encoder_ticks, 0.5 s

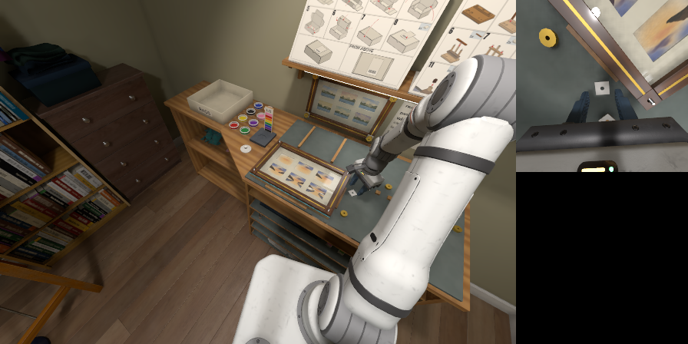R joints 10 33 114 0 33 45, 533 -87 872, 0 0 -100, 82 57 0, 42. Torso joints 501. Base. Camera -4 173 1526, 59 19 -78, 30 -95 0
2166,2423,3349,2042,2421,2563,42,501,0,0,2048

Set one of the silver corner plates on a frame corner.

2166,2464,3350,2041,2378,2564,42,501,0,0,2048
